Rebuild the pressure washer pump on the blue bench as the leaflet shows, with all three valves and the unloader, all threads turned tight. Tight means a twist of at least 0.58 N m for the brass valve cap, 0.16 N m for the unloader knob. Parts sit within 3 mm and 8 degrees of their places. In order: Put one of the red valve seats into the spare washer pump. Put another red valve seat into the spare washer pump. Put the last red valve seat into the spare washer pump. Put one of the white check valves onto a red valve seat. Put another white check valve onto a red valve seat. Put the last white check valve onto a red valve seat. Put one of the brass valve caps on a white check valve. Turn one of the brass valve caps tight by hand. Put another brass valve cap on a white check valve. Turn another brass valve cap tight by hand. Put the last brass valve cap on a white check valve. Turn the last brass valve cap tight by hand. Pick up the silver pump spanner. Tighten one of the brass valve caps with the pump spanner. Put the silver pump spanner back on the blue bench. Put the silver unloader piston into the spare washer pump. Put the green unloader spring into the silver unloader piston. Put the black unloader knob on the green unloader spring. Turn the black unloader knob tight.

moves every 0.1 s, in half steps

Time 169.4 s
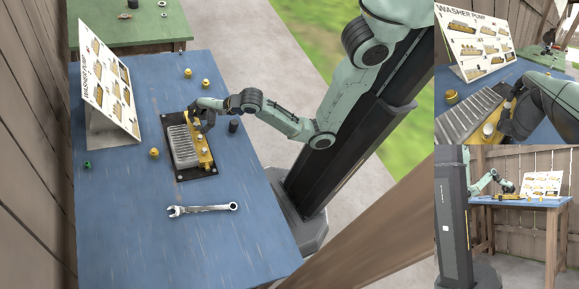C553 R504723439461589476440496580012t523534628i523578630m508553577r486551569e623716436

R500480500t499495501m500498509r500499506
R500464500501502502500t500501500i500500501m500500507r500499506
R500456500m500501505r500499505
R499458498r500499504
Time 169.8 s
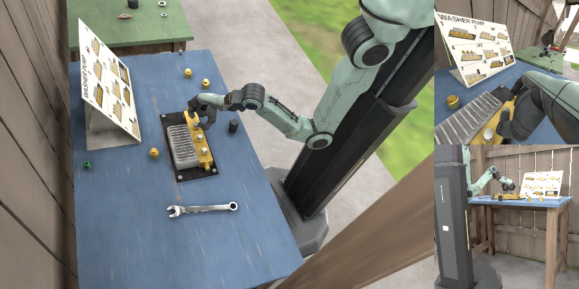C553 R504717439460589476441495581015t522531629i523579630m508552587r486549577e619716436

R499466498
R500482500499502498500t500501500
hold
R500500500500500500500
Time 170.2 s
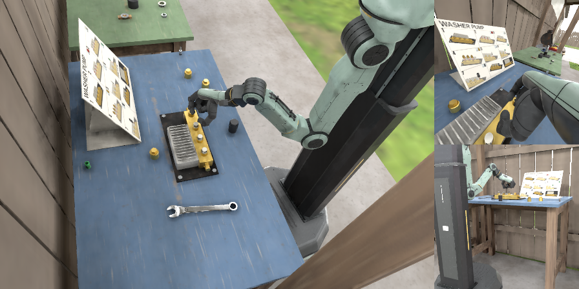C553 R504711439461589476442496581013t522533629i523579631m508552589r486548579e615716435

R500500500
hold
Rt500497504i499505506m499500505
Rt500485515i500519517m499504524
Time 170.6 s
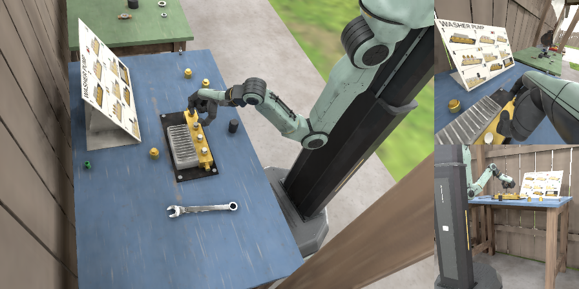C553 R504711439461589476442496581017t522532632i522583635m508552593r486548579e615716435

Rt501468519i502534518m498529549
Rt498462513i505536510m500556551
Rt499470504i507524501m500566532
Rt497484499i506510499m502538511
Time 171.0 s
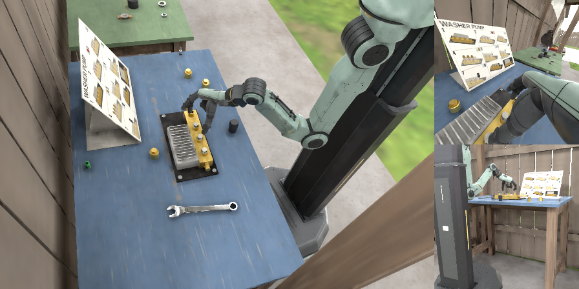C553 R504711439461589476442496581101t521493649i527622650m507604649r486548579e615716435

Ri504504499m501521501
Rm501508500
hold
R499500503502500499500t500502501i500499501m501496500
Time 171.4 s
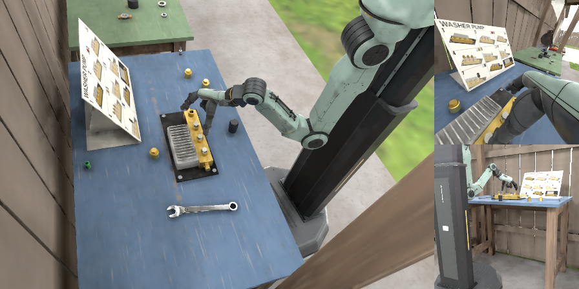C553 R504711439461589476442496581115t520487648i531623650m508625650r486548579e615716435

R498498508506498499500t500505501i500496500m500491500
R498496517511496499500t500509501i500493500m500489500
R497494527514492497500t500511501i500491500m500489500
R495492537519490497500t500509500i500491500m500490500
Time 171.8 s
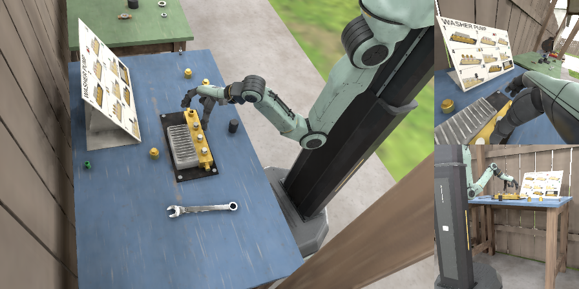C553 R504711443463591482439491578100t520495649i531615650m508613650r486548579e614716435

R494492547524488498500t500506500i500490500m500489500
R494492551530486500500t500503498i500490500m500489500
R494490556530484502500t499503498i500489500m500489500
R493492558530480502500t499506500i500489500m500489500
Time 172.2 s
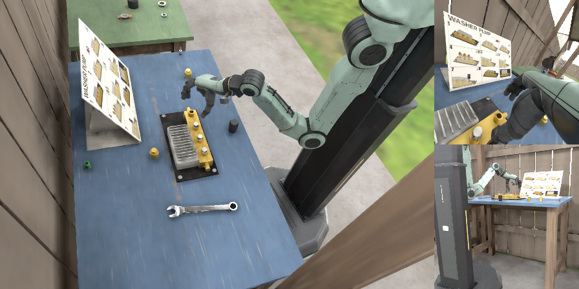C553 R502709455465593497430476568079t520503649i531602650m508599650r486548579e614716436

R493494561528478501500t500509500i500489500m500489500
R494494565525476500500t500510500i500490500m500495500
R494494567525474500500t500511500i500495500m500496500
R493494570524474498500t500511500i500496500
